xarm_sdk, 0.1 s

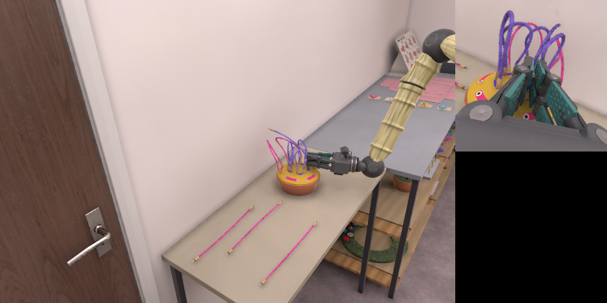R 798 -273 127, 95 31 2, 31 -95 1, 5. Base. Camera 282 865 847, 56 -68 -48, -79 -61 -8
arm.set_servo_cartesian([798.3, -273.0, 126.8, 15.6, -88.8, -177.3])
arm.set_gripper_position(41)
base.move(0.0, 0.0, 0.0)

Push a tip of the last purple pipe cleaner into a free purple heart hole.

arm.set_servo_cartesian([797.2, -274.2, 112.7, 156.7, -89.7, 41.6])
arm.set_gripper_position(0)
